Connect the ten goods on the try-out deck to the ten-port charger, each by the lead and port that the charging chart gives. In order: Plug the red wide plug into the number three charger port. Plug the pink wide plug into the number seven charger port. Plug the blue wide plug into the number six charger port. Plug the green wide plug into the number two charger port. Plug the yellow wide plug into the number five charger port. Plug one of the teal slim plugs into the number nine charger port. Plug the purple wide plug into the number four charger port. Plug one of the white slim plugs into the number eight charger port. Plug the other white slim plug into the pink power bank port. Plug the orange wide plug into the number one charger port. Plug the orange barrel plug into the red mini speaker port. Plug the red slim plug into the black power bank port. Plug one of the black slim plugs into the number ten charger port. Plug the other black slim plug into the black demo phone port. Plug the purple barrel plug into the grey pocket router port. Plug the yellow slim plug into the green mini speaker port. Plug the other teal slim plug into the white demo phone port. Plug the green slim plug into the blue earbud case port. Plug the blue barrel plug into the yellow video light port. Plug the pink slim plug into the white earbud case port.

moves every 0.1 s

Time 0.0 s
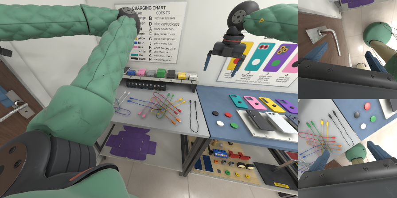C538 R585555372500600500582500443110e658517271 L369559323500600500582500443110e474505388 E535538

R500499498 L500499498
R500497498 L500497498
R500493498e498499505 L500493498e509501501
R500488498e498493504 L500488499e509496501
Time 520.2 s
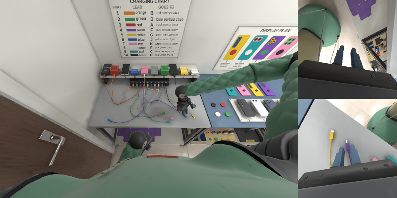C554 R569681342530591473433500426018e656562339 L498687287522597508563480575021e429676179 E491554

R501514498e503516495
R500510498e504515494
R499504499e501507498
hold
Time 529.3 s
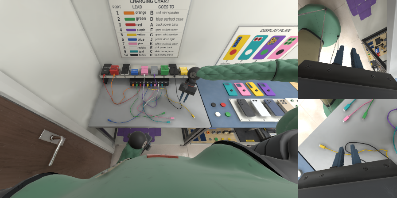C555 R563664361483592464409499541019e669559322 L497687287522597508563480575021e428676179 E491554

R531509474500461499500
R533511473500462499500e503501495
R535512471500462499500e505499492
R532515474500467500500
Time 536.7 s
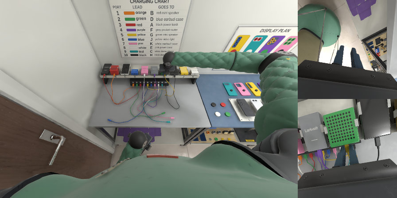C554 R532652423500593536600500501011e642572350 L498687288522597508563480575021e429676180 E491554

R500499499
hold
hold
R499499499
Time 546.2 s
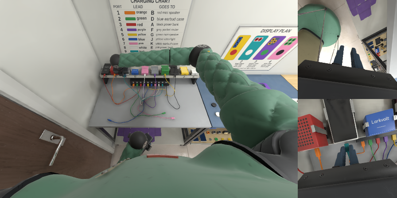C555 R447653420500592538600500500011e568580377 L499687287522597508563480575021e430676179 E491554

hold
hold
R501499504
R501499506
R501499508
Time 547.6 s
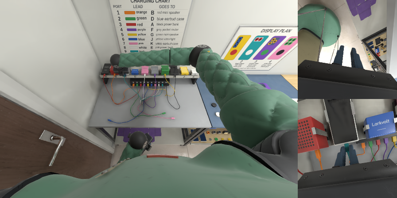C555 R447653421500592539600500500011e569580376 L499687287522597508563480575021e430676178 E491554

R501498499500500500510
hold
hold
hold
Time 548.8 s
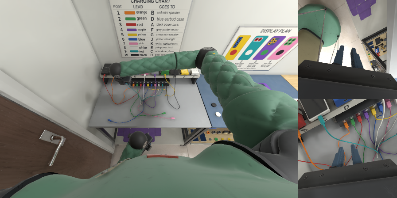C555 R459651392509592539597501476021e577582375 L499687287522597508563480575021e430676178 E491554

R551514462500522500500e531520489
R552514464500524499500e532520488
R552514464500525499500e532521486
R551513464500525499500e533522484
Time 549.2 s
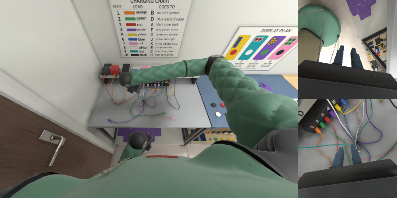C555 R480657377522592534583501445021e590590370 L499687287522597508563480575021e430676178 E491554

R552514464500525499500e535522482
R551514465500525499500e536520481
R552514464499525499500e538519478
R551514464499523499500e540518476
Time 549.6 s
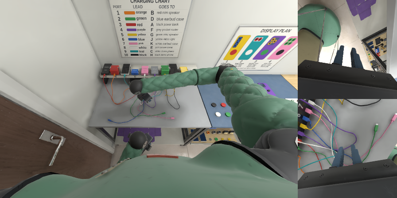C555 R502663363532592523559500419021e606598362 L499687287522597508563480575021e430676179 E491554

R551514464500521499500e541516474
R549515465500519499500e541513473
R546516467500517499500e540510472
R534519475500512499500e530509477
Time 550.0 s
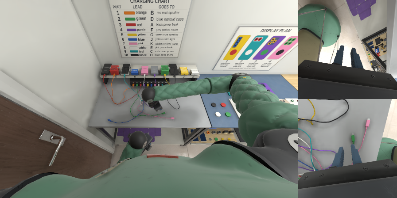C555 R522670349538591515536500407021e623604351 L498687287522597508563480575021e429676179 E491554

R521520484500508500500e518508484
R509512493500504500500e508505492
R502504497
R499499499
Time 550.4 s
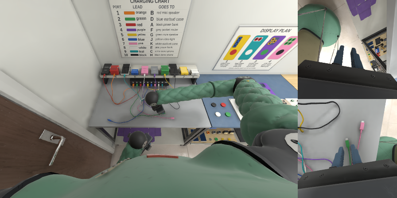C555 R525675347538592513531500405021e628606347 L498687287522597508563480575021e429676179 E491554

hold
R500499499
R503507500
R506515501500501499500
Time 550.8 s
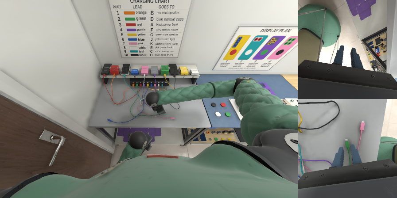C554 R527678347539591513531500405021e628607346 L498687287522597508563480575021e429676179 E491554

R506518501
R503517501
R500514500
R499509499e499501500
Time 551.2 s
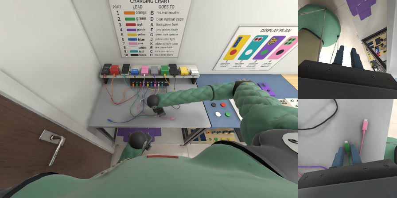C555 R528685348539591512530500405021e629609344 L498687287522597508563480575021e429676179 E491554

R499504499
hold
hold
R500498499500500500478
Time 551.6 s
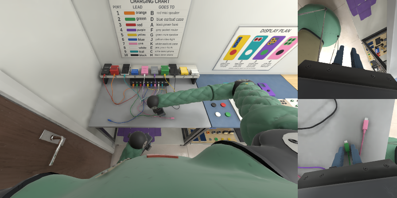C554 R528686348539591512530500405021e629609344 L498687287522597508563480575021e429676179 E491554

hold
hold
hold
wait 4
R498498498
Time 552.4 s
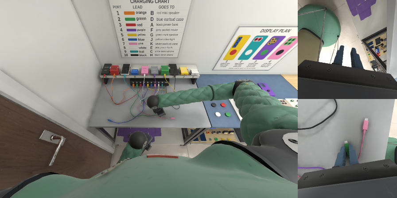C554 R528686348539591512530500405011e629609344 L498687287522597508563480575021e429676179 E491554

hold
hold
hold
R497481499
R493463499500499500500
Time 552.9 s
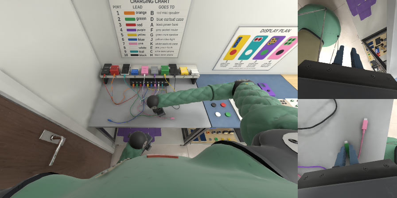C555 R527683347539591512530500405011e629609345 L498687287522597508563480575021e429676179 E491554

R480453498500494500500e487487517
R467452497500489500500e473486526
R456455498501485500500e461488530
R452460500500482500500e456489529
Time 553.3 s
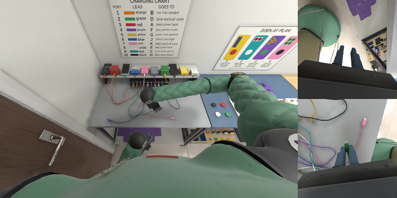C554 R515664347536591518544500410011e618603354 L498687287522597508563480575021e429676179 E491554

R449464504500477499500e453485530
R448467509500473500500e455479529
R448470515500469500500e460472527
R450474522500466500500e467469523
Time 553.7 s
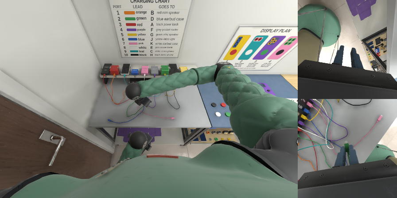C555 R494650351527591530575500433011e600595366 L499687287522597508563480575021e430676179 E491554

R453478533500466501500e476468518
R459485540500470501500e486471513
R467492548500474501500e494474509
R475498554500478501500e500480505
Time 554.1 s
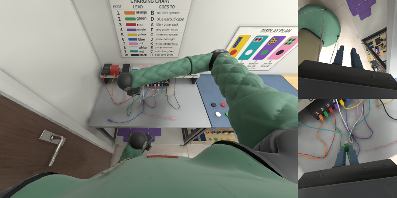C555 R476644367511591539596499474011e591582373 L499687287522597508563480575021e430676179 E491554

R481502557500481501500e503484503
R485504559500484501500e501488502
R489508561501489501500e501494501
R494511560501493501500e500500500
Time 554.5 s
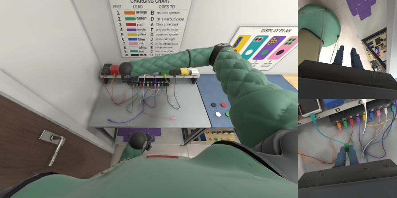C555 R469646392502592540600500496011e591576374 L499687287522597508563480575021e430676178 E491554

R497511557e496501501
R499510550e495502501
R500508538500500500500
R501505526
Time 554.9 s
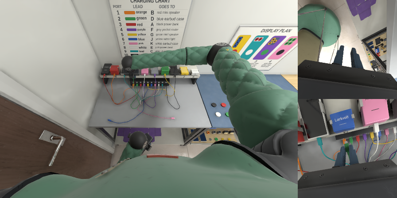C555 R467650413500592540600500500011e589576374 L499687287522597508563480575021e430676178 E491554

R502502513
hold
hold
hold
